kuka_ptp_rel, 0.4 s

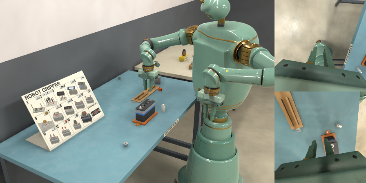R joints 74 43 -77 114 115 -117 74, 415 -174 138, 0 0 -100, -56 83 0, 26. L joints 99 77 -98 126 121 -104 -74, 364 340 187, 1 0 -100, 41 -91 0, 23. Torso joints 382. Base. Camera 1147 1261 845, -38 -83 -41, -91 42 -2

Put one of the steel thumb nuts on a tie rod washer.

R: PTP_REL {A1 -6.24, A2 15.02, A3 3.33, A4 6.63, A5 -3.94, A6 5.41, A7 -11.07}
